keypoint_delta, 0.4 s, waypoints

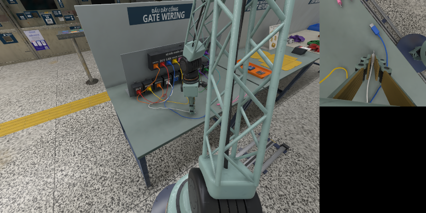R 225 604 575, 20 98 -6, -27 0 -96, 10. Base. Head -29 44. Camera 630, 0 70 71, 100 0 0

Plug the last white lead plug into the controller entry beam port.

R501388503489501513512501531 B500500500
